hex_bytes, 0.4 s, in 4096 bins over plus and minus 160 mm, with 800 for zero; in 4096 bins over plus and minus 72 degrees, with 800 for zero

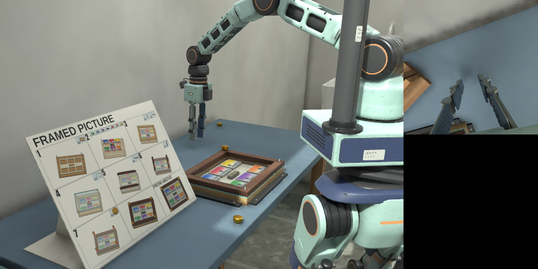R -8 463 1540, -1 100 -1, 54 1 84, 39. Base. Camera 516, 1 29 96, 100 -2 0

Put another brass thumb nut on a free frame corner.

800800800800800800B6BBAE501802
